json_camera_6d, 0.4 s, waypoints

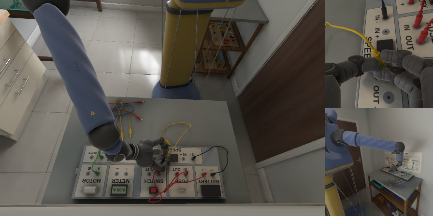R 20 213 740, 67 26 69, -5 95 -30, 0, tips 0 -10 159, 15 11 161, -15 2 158. Base. Camera 793, 8 -51 -86
{"arm": {"position": [0.020, 0.213, 0.740], "rotation": [0.738, -0.167, -0.654, -0.053, 0.952, -0.303], "gripper": 0.000, "thumb": [0.000, -0.010, 0.159], "index": [0.015, 0.011, 0.161], "middle": [-0.015, 0.002, 0.158]}, "base": [0.000, 0.000, 0.000]}

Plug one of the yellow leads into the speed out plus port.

{"arm": {"position": [0.020, 0.213, 0.741], "rotation": [0.738, -0.166, -0.654, -0.054, 0.952, -0.303], "gripper": 0.000, "thumb": [0.000, -0.002, 0.153], "index": [0.015, 0.001, 0.156], "middle": [-0.015, 0.000, 0.157]}, "base": [0.000, 0.000, 0.000]}
